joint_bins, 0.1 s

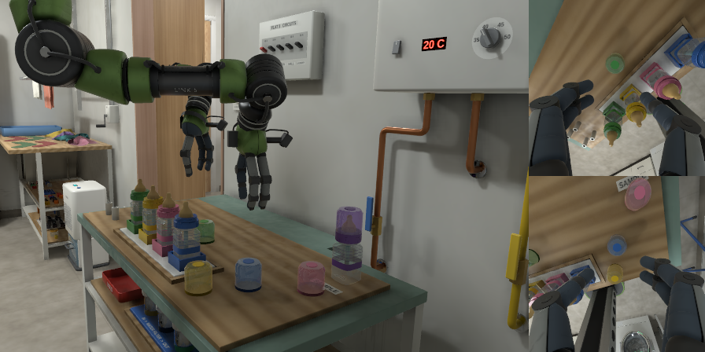R joints 28 6 85 39 -100 79, 468 -352 205, 0 0 -100, -24 -97 0, 64, tips 0 -41 145, 12 40 146, -12 40 147. L joints -26 23 63 34 -104 64, 504 -44 217, 3 1 -100, -81 -59 -3, 65, tips 0 42 146, 12 -41 147, -12 -40 146. Torso joints 829. Base. Camera 11 -1039 400, 57 80 -18, 81 -58 2

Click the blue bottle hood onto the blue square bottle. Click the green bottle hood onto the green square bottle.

128 128 128 128 128 128 130 128 128 128 128 128 128 128 128 128 128 123 135 129 151 160 132 128 128 128 128 128 128 128 128 128 128 128 128 128
